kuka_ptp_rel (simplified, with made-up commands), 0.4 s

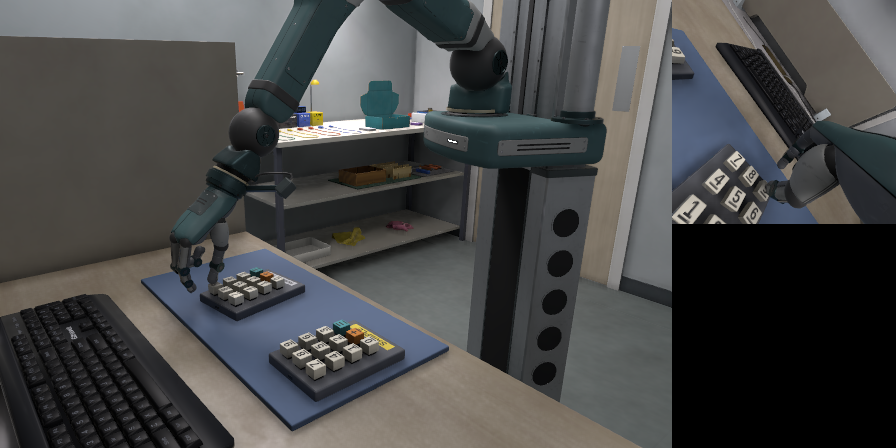R joints -25 55 91 -1 -12, 633 278 55, 4 -12 -99, 82 57 -4, 10, tips 15 29 124, 16 65 126, 6 43 74. Torso joints 637. Camera 586 1008 365, -21 -93 -30, -98 22 0

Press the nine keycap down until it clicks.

PTP_REL {A1 -0.05, A2 -0.82, A3 0.45, A4 0.35, A5 0.04}
GRIP(10.3)
SET_thumb({thumb_x 0.2, thumb_y -1.3, thumb_z 0.0})
